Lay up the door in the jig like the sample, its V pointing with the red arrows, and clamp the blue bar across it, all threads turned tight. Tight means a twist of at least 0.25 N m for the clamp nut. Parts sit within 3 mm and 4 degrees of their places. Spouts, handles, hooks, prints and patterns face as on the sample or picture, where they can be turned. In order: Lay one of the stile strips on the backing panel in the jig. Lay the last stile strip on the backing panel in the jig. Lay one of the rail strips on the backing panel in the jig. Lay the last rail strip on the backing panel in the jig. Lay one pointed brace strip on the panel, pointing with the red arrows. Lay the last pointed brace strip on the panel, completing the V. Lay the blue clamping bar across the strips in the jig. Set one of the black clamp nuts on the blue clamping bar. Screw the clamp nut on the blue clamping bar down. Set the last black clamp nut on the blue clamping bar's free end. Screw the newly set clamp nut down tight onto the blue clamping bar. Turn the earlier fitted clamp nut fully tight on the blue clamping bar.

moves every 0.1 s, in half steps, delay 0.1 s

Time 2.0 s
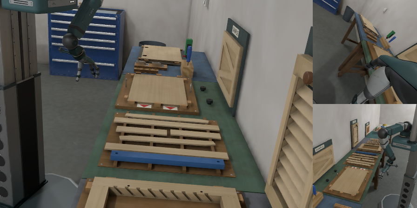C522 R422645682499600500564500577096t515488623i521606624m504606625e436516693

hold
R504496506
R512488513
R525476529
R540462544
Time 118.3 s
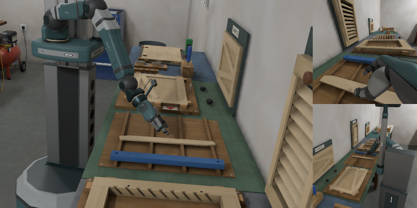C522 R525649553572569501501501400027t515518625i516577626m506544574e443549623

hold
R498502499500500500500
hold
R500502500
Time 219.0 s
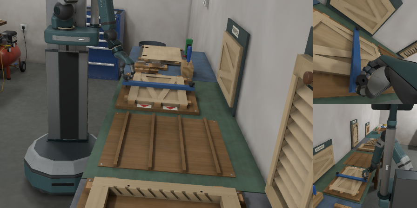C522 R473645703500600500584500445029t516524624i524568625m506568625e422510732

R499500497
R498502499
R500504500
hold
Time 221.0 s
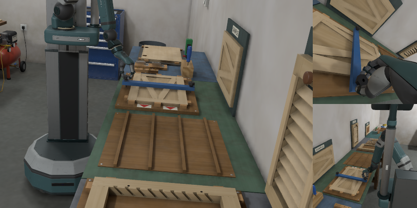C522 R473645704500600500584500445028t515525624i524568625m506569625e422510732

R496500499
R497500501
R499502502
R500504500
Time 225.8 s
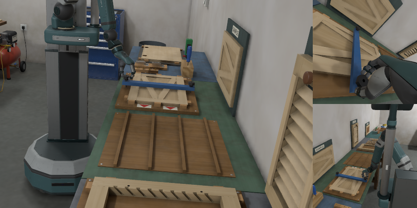C522 R474645704500600500584500445040t515519624i524574625m505575626e422510732

hold
hold
R499500502
R497500514500498500500
R493500523500496500500
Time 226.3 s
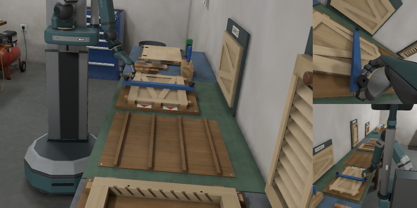C522 R474645704500600500584500446049t514515624i524579625m506579626e422510732

R487500510
R482500486500504500500
R476500475500508500500
R470500477500510500500
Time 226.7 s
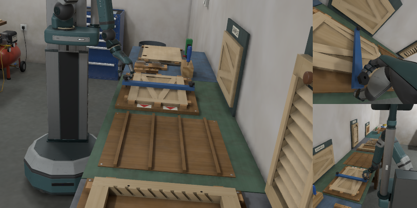C522 R471645704500600500583500445050t514515624i524580625m506580626e422509733

R466500488500508500500
R461500500500506500500i499494500
R462500515i499492500
R467502528501498503500i499489500
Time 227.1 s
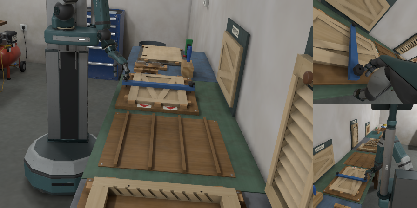C522 R464645702501600500580499440053t514515624i523587625m506579626e419508731

R482502538499494502500i501487500
R500500543500490500500i501490499
R514500545500488500500i503495499
R523502539500486500500i502501500
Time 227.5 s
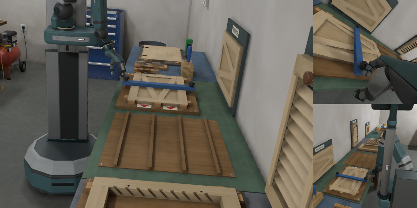C522 R460645709500600500582500443045t514515624i522573625m505578625e418507732

R530504538501486503500i502504500
R536506538501486503500i500505501m502507501
R545508522i500505501m502510502
R549506501502494501500m502509502
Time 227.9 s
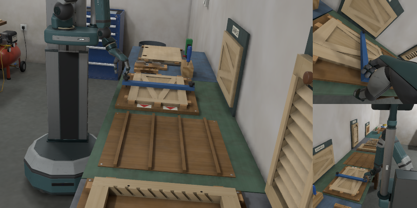C522 R466645716501600499587499451046t515515624i524577625m506575624e421506736

R543504483502498501500i500501500m501508502
R534502470502504501500m500502501
R513500467502506501500m499498500
R496500468500508500500
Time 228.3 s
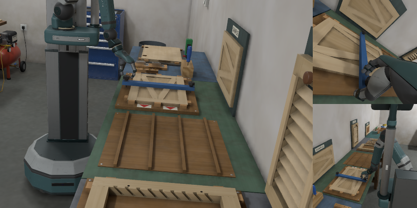C522 R474646711500600500587500450050t515515624i524578626m507582626e423509736

R484498470500508500500m499497499
R478498469500508500500
R473500472500508500500
R469500475500510500500m500496499
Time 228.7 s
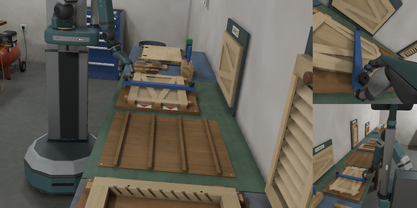C522 R471645705500600500583500445051t515515624i524581626m507581626e422509733

R463500485500508500500
R460502499500506500500i499494500m500499500
R462502515i499492499m500501500
R467502528500498500500i499489499
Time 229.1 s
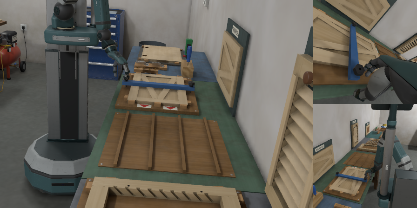C522 R464645702501600500580500440052t515515624i524587626m507578625e419508731

R480502539499494502500i500487499
R497500546499490502500i501487499
R515500547499486502500
R524502542499486502500i502500501
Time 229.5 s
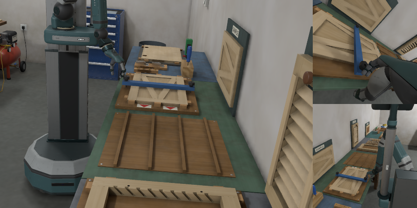C522 R460645709501600500582500443045t514515624i522572624m505578625e419507732

R529504540502488501500i502504501
R535506536502488501500i502506501m502507502
R544506520501490503500m502510503
R548506500501494503500i500503500m501510502
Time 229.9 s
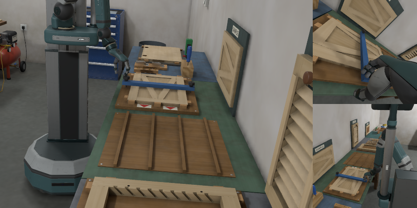C522 R466645716501600500587499450045t515515624i524576625m506574624e421507736

R543504483m501508502
R533502472500502500500m500502500
R513500468500506500500m499497499
R496500468500508500500
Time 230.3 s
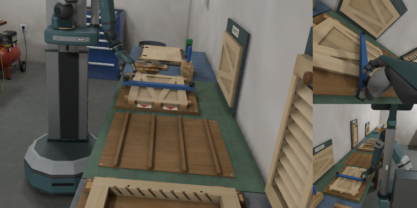C522 R474646711500600500587500451050t515515624i524578625m507582626e424509736

R485498468500510500500
R478500469500510500500
R473500472500510500500m500497500
R468500477500508500500
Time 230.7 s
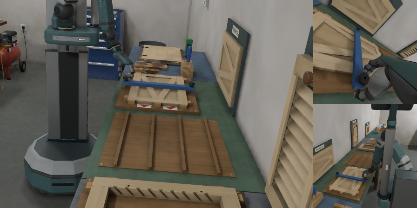C522 R471646705500600501583500445050t515515624i524580625m506581625e422509732

R465500486500506500500
R460500497500506500500i499494500
R460500514i499492500m500501500
R466500530500498500500i499489500
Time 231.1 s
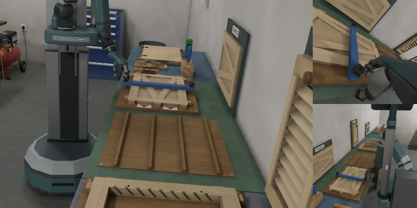C522 R464646702501600500580500440052t515515624i524586625m507578625e419508730

R482502540499494502500i501487500
R498502547499490502500i502487499
R516500545500488500500
R523502539500486500500i502501500
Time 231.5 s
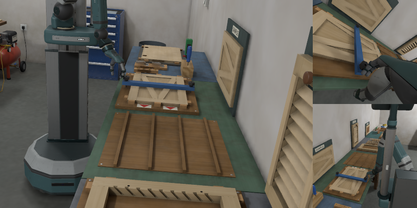C522 R460646709500600500582500443045t515515624i522572625m505578625e419507732

R527504539499486502500i501505501
R537506536501486503500i501506501m502507502
R546506521501490503500m502509502
R547506502502494501500m501510502
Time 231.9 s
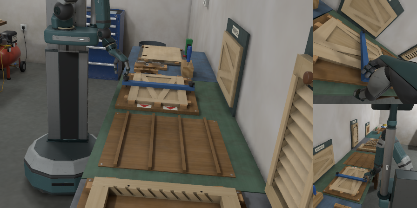C522 R466645716501600499587499451045t515515624i524577625m506574624e421507736

R543504483502500501500i500501500
R534502470m500502500
R513500468500506500500m499498500
R496498468500508500500m499497500
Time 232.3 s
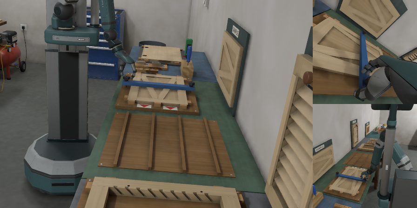C522 R474646711500600500587500450050t515515624i524578625m507582626e424509735

R484498470500508500500
R480500470500508500500
R473500472500510500500m500497499
R467500474500510500500m500496499
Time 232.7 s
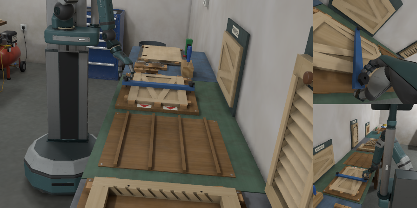C522 R471646705500600500584500445051t515515624i524580626m506581626e422509732

R462500487500508500500m500498499
R460502499500506500500i498494500
R462502515i499491499
R467500528499498502500i499489499m500501500
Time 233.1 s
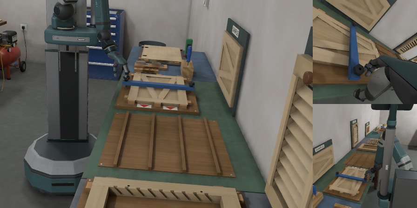C522 R464646702501600500580500440052t515515624i523586626m506578625e420509730

R481500537499494502500i501487499
R497502546499490502500i501489499
R515502547500488500500i502496500
R525502540500486500500i502501501
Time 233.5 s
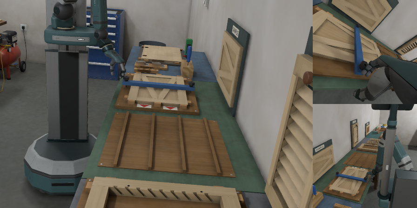C522 R460646709500600500583500444045t515515624i522572624m505578625e419507732

R530502538501486503500i502504501
R535506536501488503500i501505501m502508503
R544506520502490501500i500505500m502510503
R546506503i500503500m502510503
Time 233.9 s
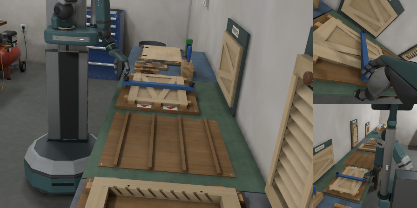C522 R466645716501600500587499450045t515515624i524577625m506574624e421507736

R533504498m501508502
Rm500502500
R501498503500498500500m499498499
Rm499496499
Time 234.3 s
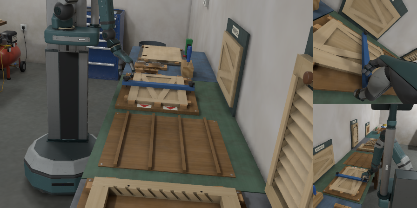C522 R471646715500600500588500452050t515515624i524579625m507582626e423508737

hold
R503500499500500500500
R510500485500502500500
R518500471500504500500
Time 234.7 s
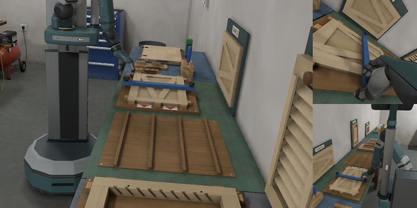C522 R472646715500600500588500452049t515515624i524579625m507579626e423508737

R512500464500506500500
R496500466500508500500
R483500467500510500500
R478500469500510500500
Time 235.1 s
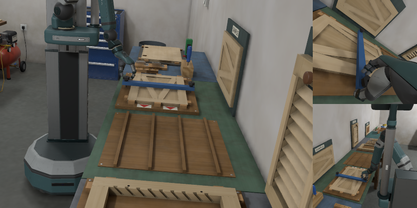C522 R473646708500600500585500448049t515515624i524579625m507580626e423510734

R473500472500510500500m499498499
R467500476498508499500m499497499
R462500487500508500500
R460500497500506500500i498494500
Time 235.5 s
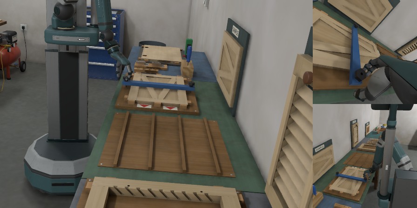C522 R468646702500600500582500442052t515515624i525585625m506579625e421509731

R457500511i498491500
R458500524i499488500
R472502538502496501500i501487499
R492502546500492500500i501490499
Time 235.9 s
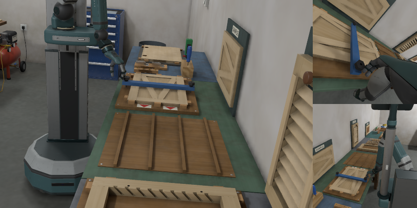C522 R459646705500600500580500440049t515515624i522579626m506578625e418508730

R509500547500488500500i501499500m500501500
R521500543500486500500i501504500
R532500539500486500500i501505501
R542504534501486503500m502504501
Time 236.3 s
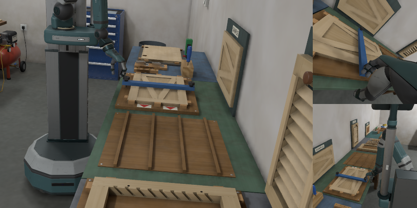C522 R461646714501600500585499447046t515515624i524576625m505576624e420507734

R548504515501490503500
R548504493m501504502
R539500477m500501500
R531500467500504500500m500499500
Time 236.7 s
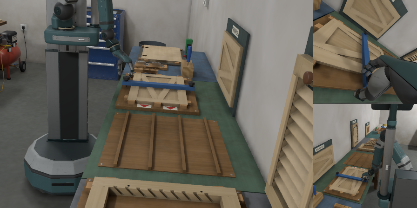C522 R471646715500600500588500452049t515515624i524579626m507580626e423508737

R514500465500508500500
R495500465500508500500
R482498469500508500500
R478498469500510500500
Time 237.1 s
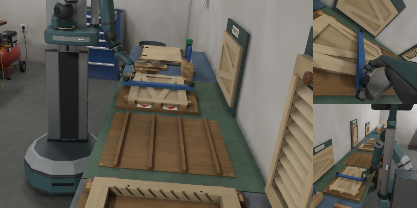C522 R473646708500600500585500448049t515515624i524579626m507580626e424510734

R473500472500510500500
R468500477500510500500m499497499
R464500488500508500500i499497499
R460500497500506500500i498494499
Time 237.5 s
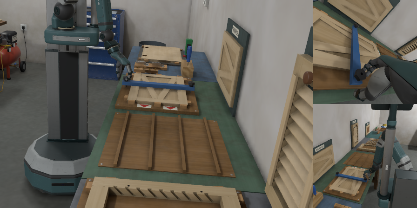C522 R468646703500600500582500442052t515515624i526585626m506579625e421509731

R455502510i497490499
R454502523i497485499m500501500
R465500538499496502500i497479500
R482500551501490503500i499474500
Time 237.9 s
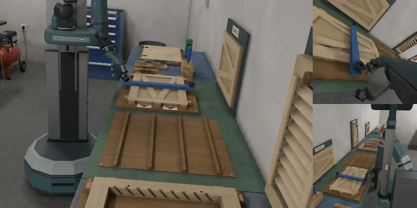C522 R460647704500600500580500440053t514515624i522587625m506579625e419508730

R509500553500486500500i501484499
R527500545500486500500i501501500
R532502539502486501500i502508501
R540506535502486501500m502502501
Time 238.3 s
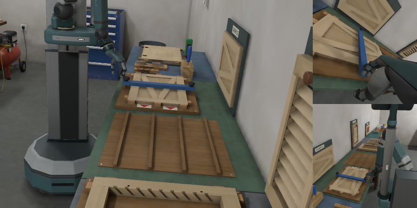C522 R461646714501600500585499447044t515515624i522572624m505576624e420507734

R547506517m502504502
R550504494502496501500i500502500m501504501
R542500476m500501500
R531498467500502500500
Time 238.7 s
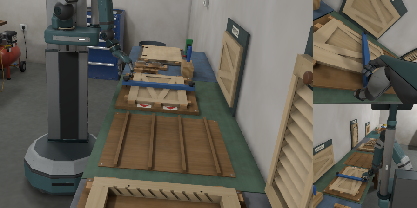C522 R471647715500600500588500452049t515515624i524578625m507580626e423509736

R512498466500506500500
R495500465500508500500
R485500468500510500500
R478500469500510500500
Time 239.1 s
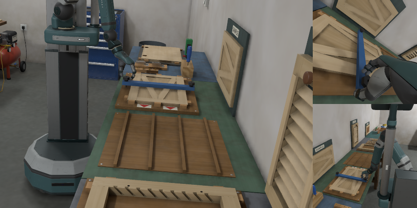C522 R473646708500600500585500448050t515515624i524579625m507581625e424510734

R473500472500510500500m499498500
R468500477500508500500m499497500
R464500488500508500500i500497500
R460500499500506500500i499494500
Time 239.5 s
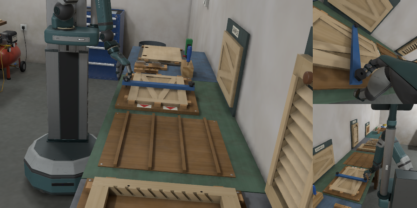C522 R468646702500600500582500442052t515515624i525585625m506579625e421510731

R457500511i499490500m500501500
R458500524i499488500m500501500
R469502539499496502500i500483500
R489500548500490500500i501487499
